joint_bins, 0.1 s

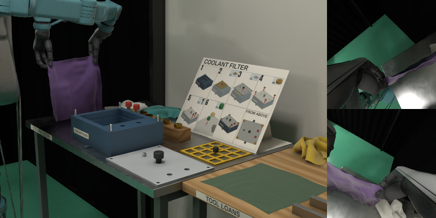R joints 85 -1 -82 43 103 -77 -38, 513 31 244, -23 -17 -96, 11 97 -20, 0, tips 15 40 125, 21 51 126, 4 49 126. L joints 90 18 -93 121 89 -96 -155, 314 33 244, 9 -46 -88, 18 -86 47, 0, tips 16 -41 123, 21 -55 125, 4 -56 124. Torso joints 418. Base. Camera -447 -1663 511, 60 76 -24, 79 -62 0

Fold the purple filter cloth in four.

128 128 128 128 128 128 128 0 128 128 128 128 128 128 128 128 128 128 128 128 128 128 128 128 0 128 128 128 128 128 128 128 128 128 128 128 128 128
